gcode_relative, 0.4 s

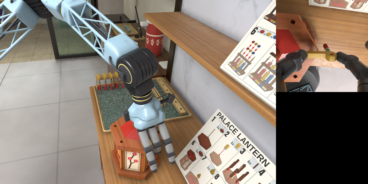R 540 -515 1020, 13 -12 -98, -40 -91 6, 57, tips 0 -42 175, 30 95 176, 0 38 177, -30 95 176. Base. Camera 174 -806 1533, 59 57 -57, 71 -70 3

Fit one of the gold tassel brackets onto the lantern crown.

G91 G1 X-2.9 Y3.9 Z-1.4 A0.0 B0.0 C-0.5 S41.9
